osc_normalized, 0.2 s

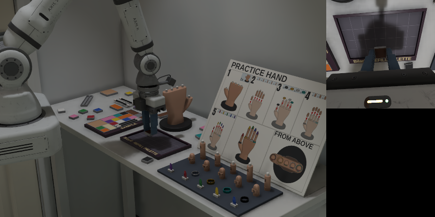R 467 0 57, 0 1 -100, 32 -95 -1, 27. Base. Camera -34 -1532 737, 31 88 -35, 94 -35 -4

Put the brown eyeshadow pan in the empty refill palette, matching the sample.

[0.031, -0.301, -0.016, 0.009, -0.003, -0.018, 0.55, 0.000, 0.000, 0.000]
